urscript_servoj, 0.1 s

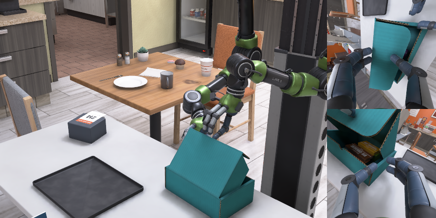R joints 10 -15 90 69 -68 -15, 505 -125 102, 90 36 -24, 43 -83 36, 19, tips 0 -18 145, 12 19 146, -12 17 146. L joints -34 6 106 0 -105 28, 534 -32 200, 72 -11 -69, -69 3 -73, 41, tips 0 29 146, 12 -29 146, -12 -28 147. Torso joints 758. Base. Camera 1567 643 825, -69 -60 -40, -65 76 -1
servoj([0.1699, -0.2689, 1.5712, 1.2110, -1.1921, -0.2661]) # right
rq_move(216) # right
set_thumb([0.000, -0.018, 0.145]) # right
set_index([0.012, 0.019, 0.146]) # right
set_middle([-0.012, 0.017, 0.146]) # right
servoj([-0.5933, 0.1096, 1.8449, -0.0087, -1.8269, 0.4905]) # left
rq_move(173) # left
set_thumb([0.000, 0.029, 0.146]) # left
set_index([0.012, -0.029, 0.146]) # left
set_middle([-0.012, -0.028, 0.147]) # left
set_torso([0.758])
set_base([0.000, 0.000, 0.0000])

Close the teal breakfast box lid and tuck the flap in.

servoj([0.1690, -0.2647, 1.5624, 1.2081, -1.1874, -0.2714]) # right
rq_move(212) # right
set_thumb([0.000, -0.020, 0.145]) # right
set_middle([-0.012, 0.019, 0.147]) # right
servoj([-0.5853, 0.1130, 1.7639, 0.0033, -1.7696, 0.4863]) # left
rq_move(171) # left
set_thumb([0.000, 0.030, 0.146]) # left
set_middle([-0.012, -0.029, 0.147]) # left
set_base([0.000, 0.000, 0.0002])
